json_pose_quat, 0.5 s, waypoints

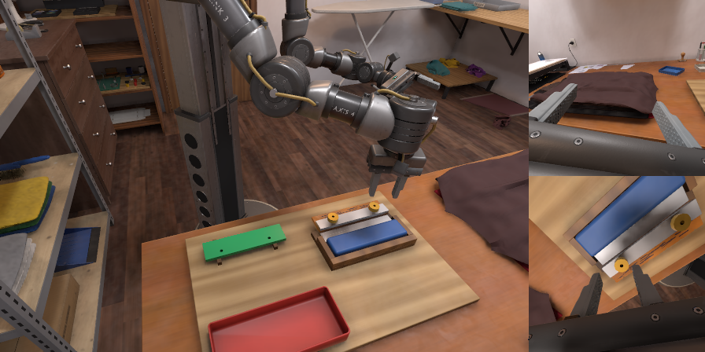R 539 -105 878, -1 0 -100, -90 -43 1, 44. L 529 296 968, 93 -36 -7, -36 -86 -37, 110. Base. Camera 580 -706 1364, -42 65 -64, 84 54 0
{"right": {"position": [0.539, -0.105, 0.878], "rotation": [0.003, 0.847, -0.532, -0.002], "gripper": 0.044}, "left": {"position": [0.529, 0.296, 0.968], "rotation": [0.001, -0.681, 0.268, -0.682], "gripper": 0.110}, "base": [0.000, 0.000, 0.000]}

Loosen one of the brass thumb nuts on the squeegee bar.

{"right": {"position": [0.530, -0.099, 0.854], "rotation": [0.002, 0.890, -0.456, -0.001]}, "base": [0.000, 0.000, 0.001]}
